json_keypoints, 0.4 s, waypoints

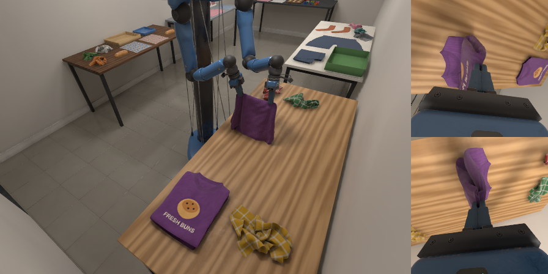R 416 -11 1086, 18 30 -94, -51 84 17, 5. L 579 90 1086, 25 -20 -95, 46 -83 30, 4. Base. Camera 1328 -732 1798, -65 33 -68, 48 88 -4
{"right": {"points": [393.7, -46.5, 1198.6, 422.1, -21.1, 1084.1, 409.4, -0.3, 1088.3]}, "left": {"points": [548.7, 113.5, 1199.7, 584.6, 80.0, 1089.6, 573.4, 100.0, 1082.5]}, "base": [0.0, 0.0, 0.000]}

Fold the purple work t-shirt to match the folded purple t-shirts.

{"right": {"points": [376.4, -22.0, 1199.2, 403.4, 5.7, 1085.2, 393.2, 22.5, 1088.6]}, "left": {"points": [532.3, 136.7, 1200.6, 567.1, 105.4, 1089.6, 557.9, 122.2, 1083.8]}, "base": [16.5, -23.6, 0.003]}
